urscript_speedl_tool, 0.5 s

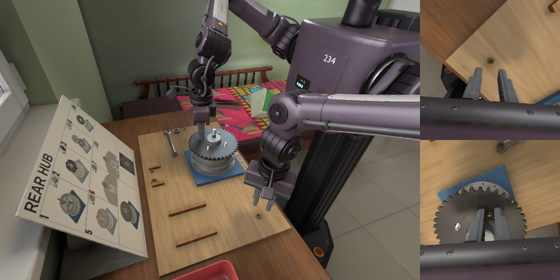R -19 420 570, 0 100 0, -5 0 100, 14. L 152 479 346, 0 100 0, -90 0 44, 24. Base. Camera 552, 1 61 79, 100 -2 0

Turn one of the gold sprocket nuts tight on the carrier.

speedl(in_tool([-0.007, 0.008, 0.000, 0.01, 0.00, 2.10]), a=5) # right
rq_move(200) # right
speedl(in_tool([0.000, 0.000, 0.000, 0.00, 0.00, 0.00]), a=5) # left
rq_move(199) # left
set_base([0.000, 0.000, 0.000])
